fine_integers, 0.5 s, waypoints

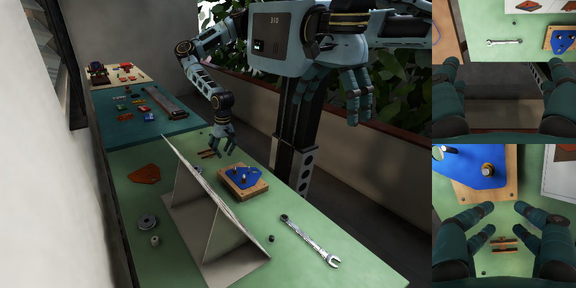R 309 5 117, 1 0 -100, 100 -8 1, 25, tips 19 -20 131, 19 21 131, -19 20 131, -19 -20 131. L 302 421 451, 0 0 -100, 0 -100 0, 112, tips 19 66 131, 19 -66 131, -19 -66 131, -19 66 131. Base. Camera 705 696 620, -40 -76 -50, -88 48 -2
30887,488,11745,23029,21348,100,2490,1871,-2029,13117,1857,2082,13133,-1857,2046,13106,-1857,-2037,13110,30208,42133,45059,31403,-3,-15,11170,1857,6610,13104,1857,-6611,13103,-1857,-6610,13103,-1857,6612,13102,0,0,0

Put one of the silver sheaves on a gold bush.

39531,-7883,9145,20370,23906,-39,2478,1871,-2025,13120,1857,2126,13131,-1857,2058,13101,-1857,-2071,13168,30242,42015,45091,31430,-4,-3,11170,1857,6610,13104,1857,-6611,13103,-1857,-6610,13103,-1857,6614,13101,-3,-45,-4
